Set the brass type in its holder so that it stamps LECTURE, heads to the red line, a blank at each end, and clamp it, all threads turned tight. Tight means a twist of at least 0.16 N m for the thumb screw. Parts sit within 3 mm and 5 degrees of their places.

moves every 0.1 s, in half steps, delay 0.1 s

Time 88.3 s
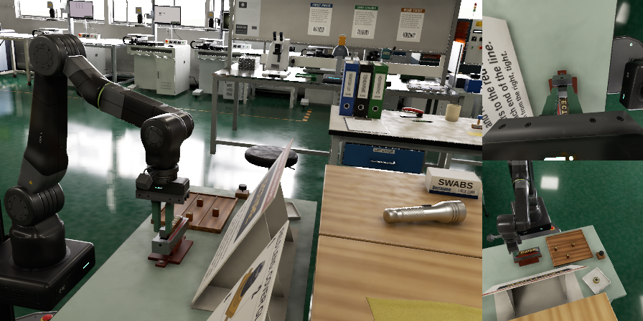C519 R462622483500600500402500521016e390530531

R500512500
R498512501
R498510501
R498510501500500500510
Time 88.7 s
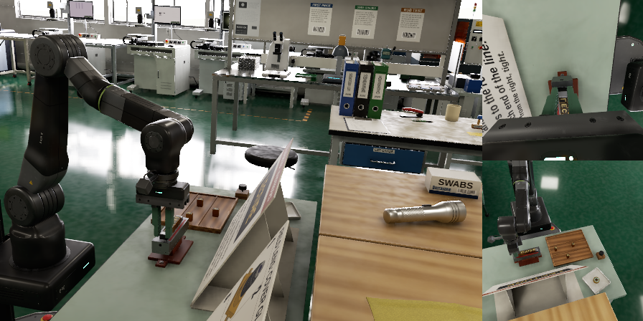C519 R462625483500600500402500521016e391530530

hold
hold
hold
hold
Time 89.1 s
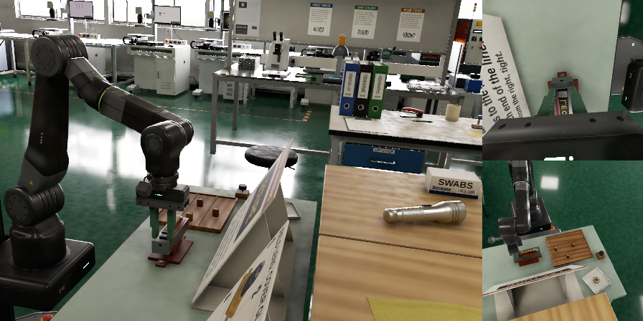C519 R462626483500600500402500521026e392531530

hold
R499488503
R500478504498498501514
R506466517496494500500
R513460537493488500500
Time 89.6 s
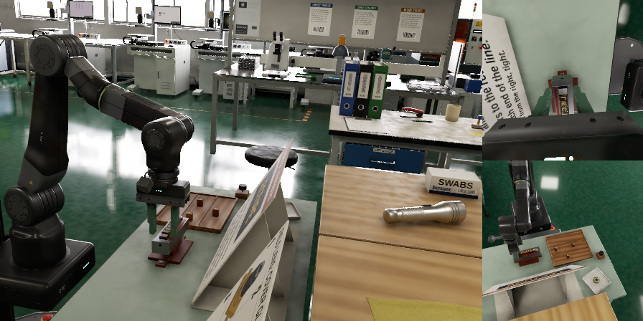C519 R463623483500600499402500520040e391530531

R524470563487478498500
R534490584482470497500
R540498597480468498500
R541498599480468498500
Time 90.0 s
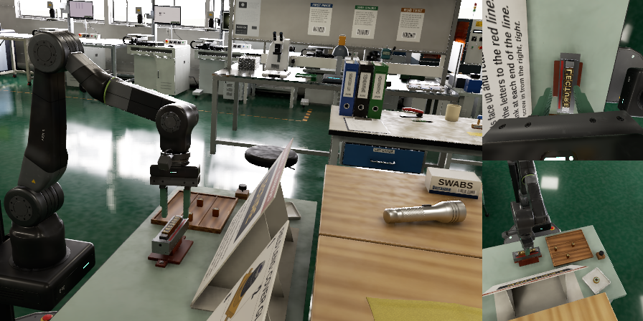C519 R469618498502599489400502502040e387529537

R540500597482466497500
R540500597482466497500
R540498597482466497500
R543498598482466497500
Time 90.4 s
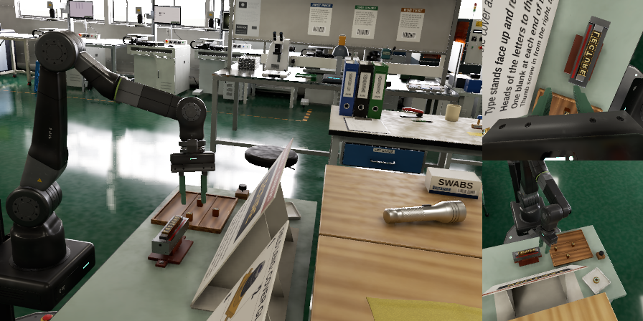C519 R478618519508597476403502477040e388529543

R543498598481466495500
R543498598481468492500
R543496598484468489500
R545498599486466488500
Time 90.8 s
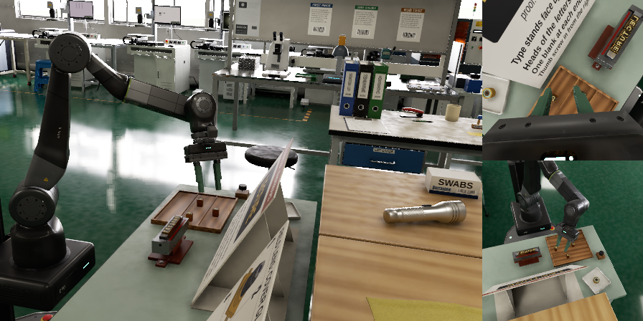C519 R487618540519592465411501454040e391530550

R545498599487466487500
R545498599486466485500
R544496600486466485500
R544496600486466485500
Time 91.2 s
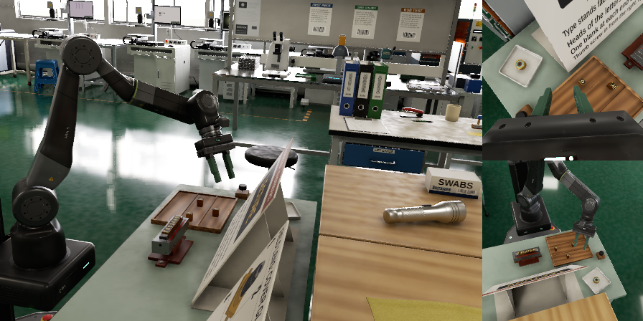C519 R497618562537585462426502433040e395532558

R545496599486466485500
R544504597487468487500
R537524581489474490500
R525544557492480491500
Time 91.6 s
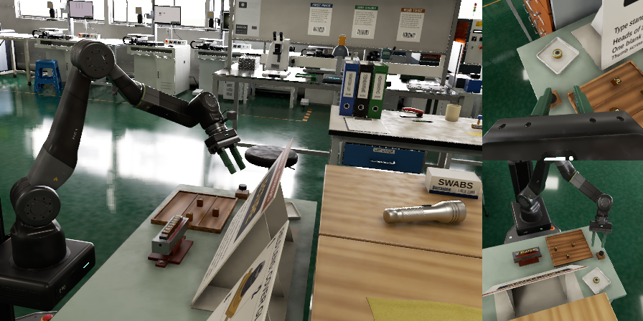C519 R507618583553577465444501417040e400535567

R513546529
R502534508499496498500
R499516498
hold
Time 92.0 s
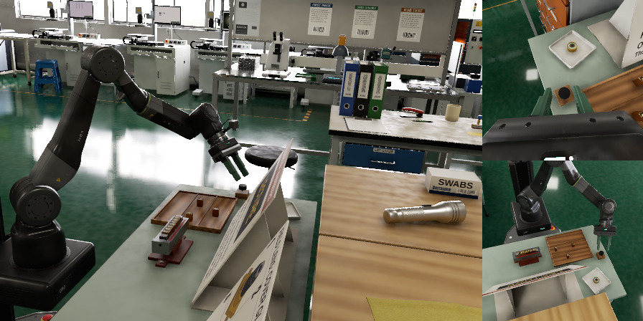C519 R509627589558574466450499414040e405539572

hold
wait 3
R498498497
hold
R498498497
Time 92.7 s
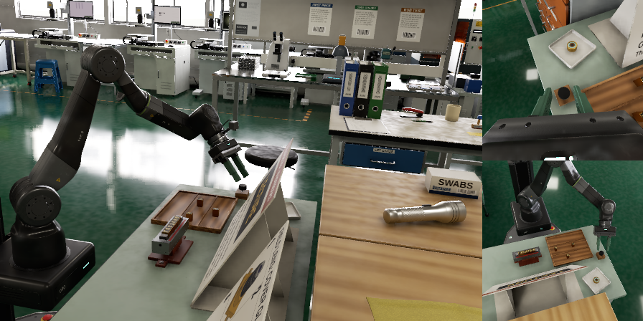C519 R509627589558574466450500414040e405539572

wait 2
R501506497502500499500
R502516496
R503528493
R503532493
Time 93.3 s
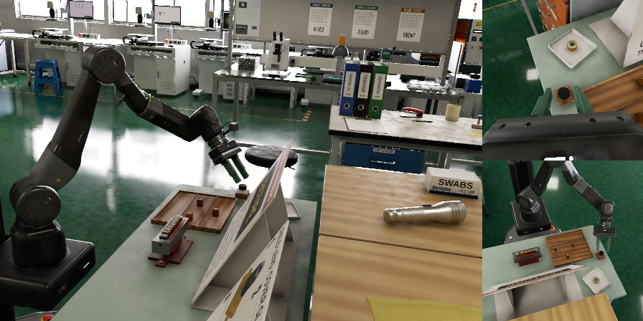C519 R510629588558574467450500413040e406539572

R501528495
R499518498
hold
R497500499
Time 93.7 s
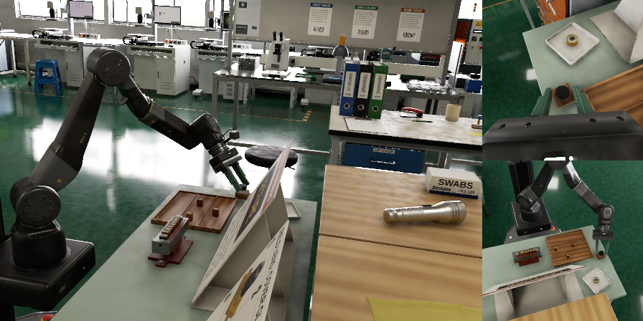C519 R511635588558574467450500414040e408541574

R497498499500500500477
R499498498
R499498498
hold
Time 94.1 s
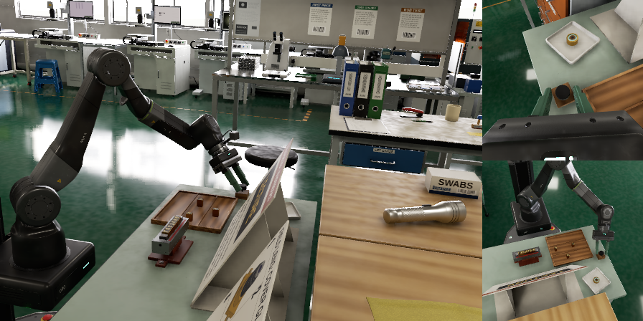C519 R511635588558574466450500414032e408541574

hold
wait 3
R499490498
R497480499
R496460498502500499500
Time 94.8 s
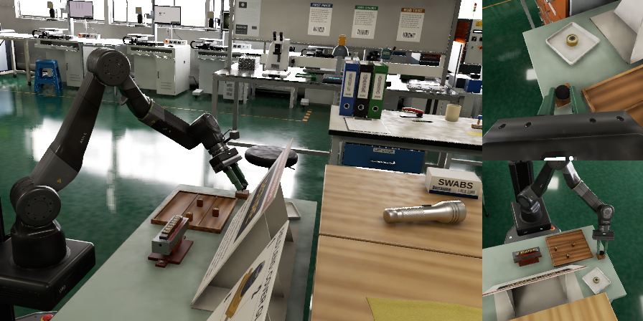C519 R511634588558574466450500414025e408541574

R493444492
R481436469510504501500
R466442448522506501500
R454458427529508501500
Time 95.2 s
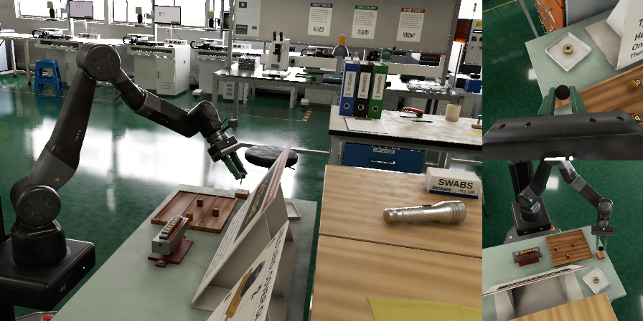C519 R508623584557576470448505415025e402537569

R448474417532508502500
R446480414534508503500
R443480413534508503500
R443480413534510503500
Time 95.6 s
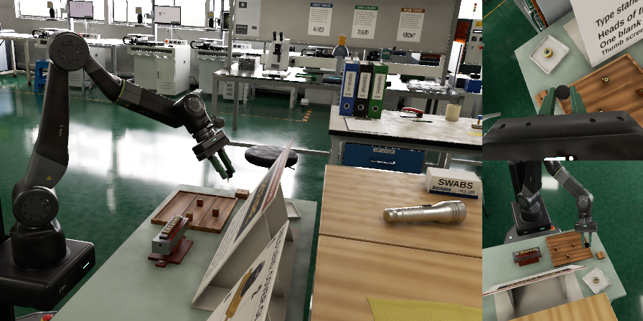C519 R497617566555582486444524421025e387529555

R446480414534510503500
R446480414533510504500
R446482414533510504500
R446480414533508504500
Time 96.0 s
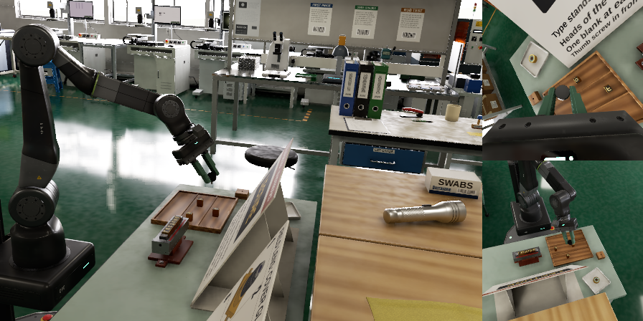C519 R485613548554584503438542434025e371526545

R446480414534508503500
R447478415534510503500
R447480415533510504500
R447480415533508504500
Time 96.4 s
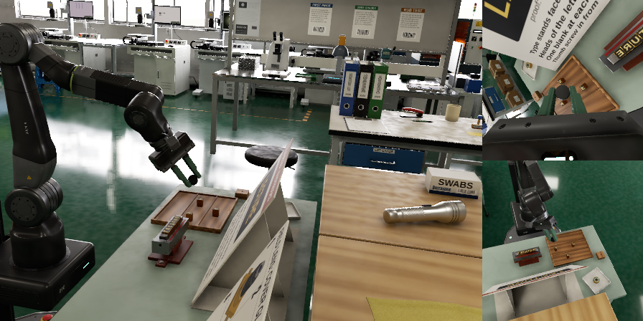C519 R474609530554582521434556451025e361526543

R448478414534508503500
R450482413534508503500
R452488412534508503500
R459502408534508503500
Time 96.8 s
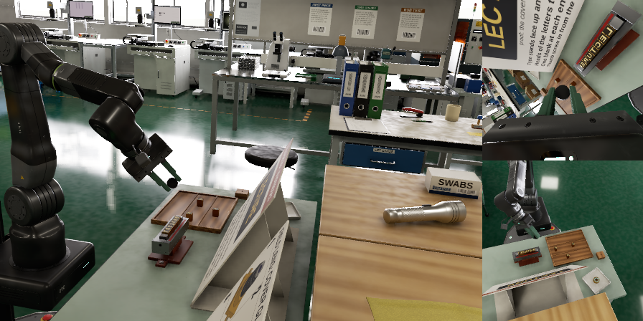C519 R463604511555575538431566470025e361526543

R468516405533508504500
R481534406531506505500
R490546410528506504500
R497556413527508502500
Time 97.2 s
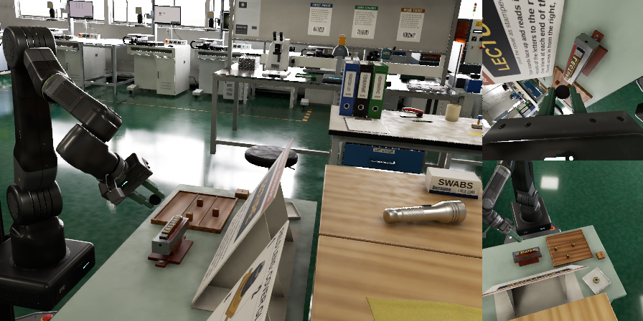C519 R457609491556565552428569490025e373527531

R499558417526508501500
R499558417524506502500
R501556420524506502500
R512554446522506501500
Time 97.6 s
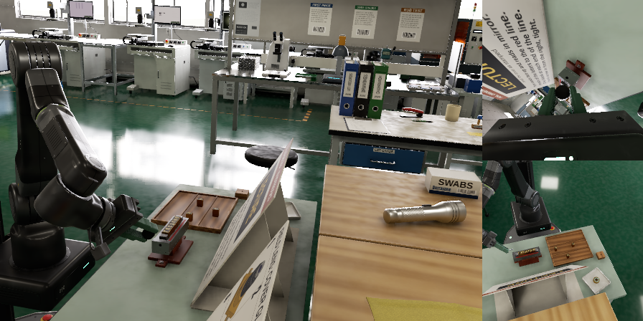C519 R457621473558555560427568507025e386534509

R518548475514504501500
R517530501507502500500
R512512512
R506502510
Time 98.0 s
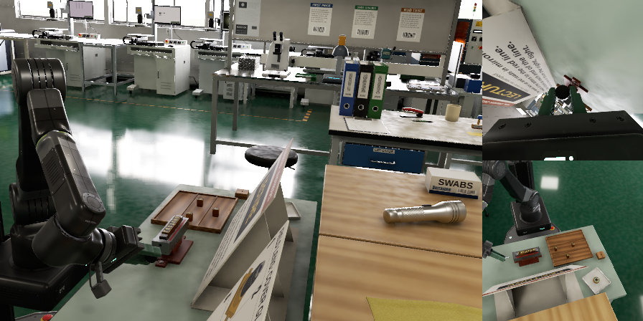C519 R460630468559549564427567516025e392541496

hold
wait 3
R499498505
R500498507
hold
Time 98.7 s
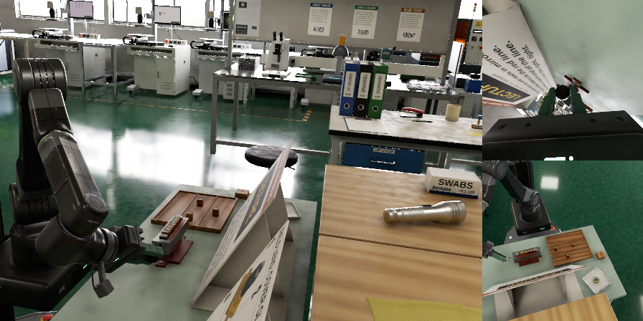C519 R460630469559549564427567515025e393541496

hold
hold
R497496507
R496494512
R498494513
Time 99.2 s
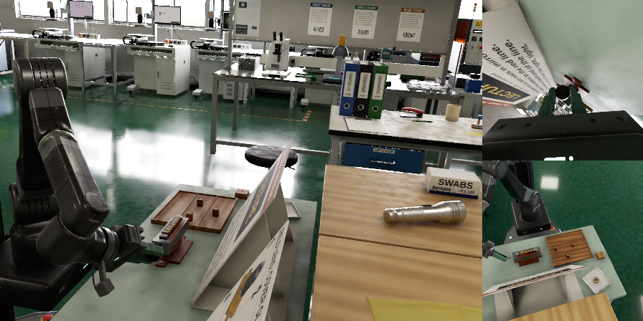C519 R460630470559549564427567515025e393541497

R500498512
R501498509
R501498509
R501498509
